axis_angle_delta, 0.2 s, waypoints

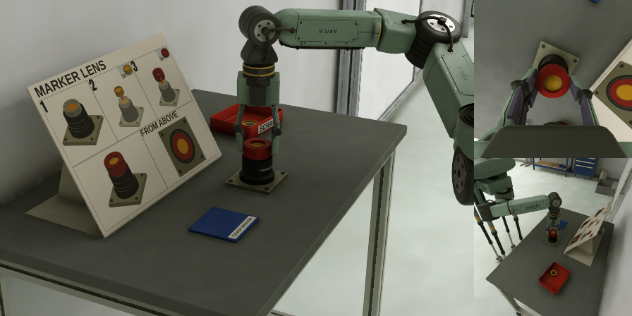R 700 0 86, 0 0 -100, 86 52 0, 56. Camera -95 1256 727, 51 -76 -41, -83 -56 0

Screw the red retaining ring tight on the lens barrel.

position: 0.0 -0.1 -0.1; rotation: 0.00 0.00 -1.00 15.0; gripper: 4.7
